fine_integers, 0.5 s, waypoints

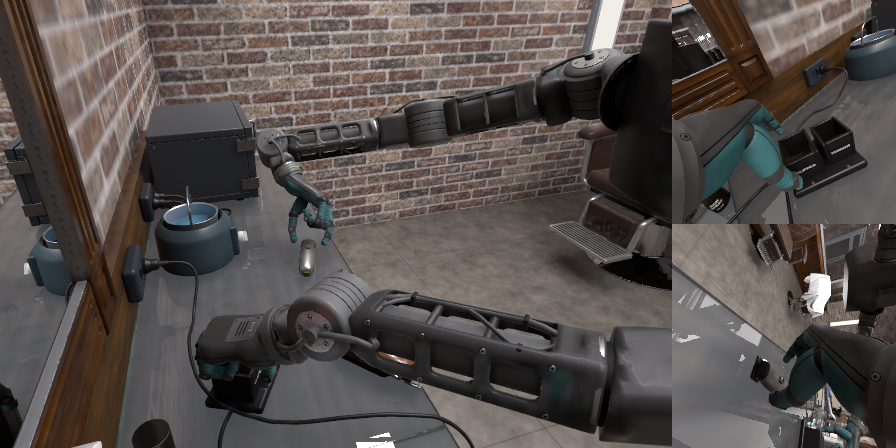R 563 -379 43, 27 58 -77, -91 42 0, 34, tips 15 14 124, 15 81 125, 6 43 74, -10 40 66. L 737 -11 64, 14 -29 -95, -89 39 -25, 49, tips 15 -3 125, 15 -90 125, 6 -44 74, -10 -40 66. Base. Camera 705 449 509, -21 -86 -46, -97 24 -1
56267,-37899,4269,-13528,21235,4883,3378,1470,1352,12440,1491,8117,12545,594,4342,7372,-986,4008,6605,73701,-1097,6444,16361,-25887,5033,4929,1525,-263,12480,1509,-9030,12544,630,-4355,7384,-984,-4049,6576,0,0,0

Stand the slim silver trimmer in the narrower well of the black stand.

57181,-36098,1962,-13523,21234,4859,3059,1511,1418,12397,1544,7904,12497,593,4286,7403,-987,4015,6642,73997,-1635,4590,16378,-25894,5043,5056,1516,-164,12405,1494,-9113,12544,630,-4355,7451,-983,-3994,6597,-6,-1,1
